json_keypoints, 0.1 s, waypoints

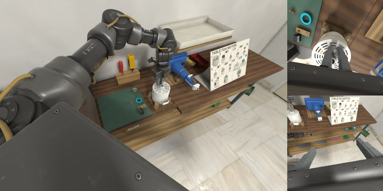R 450 -379 440, 72 42 -56, 66 -66 35, 110. L 623 247 161, 0 0 -100, 92 -39 0, 17. Base. Head 33 52. Camera 114 40 712, 52 34 -79, 54 -84 0
{"right": {"points": [364.2, -429.2, 507.4, 406.9, -336.1, 417.2, 493.1, -421.8, 463.3]}, "left": {"points": [623.9, 247.0, 281.2, 640.5, 239.3, 161.1, 606.1, 253.9, 161.2]}, "base": [0.0, 0.0, 0.000], "head": [0.572, 0.903]}

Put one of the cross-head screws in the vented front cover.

{"right": {"points": [364.1, -428.9, 507.5, 406.9, -335.9, 417.3, 493.1, -421.5, 463.4]}, "left": {"points": [623.4, 246.7, 280.8, 640.9, 239.2, 160.8, 605.6, 254.5, 160.8]}, "base": [0.1, 0.0, 0.000], "head": [0.559, 0.901]}
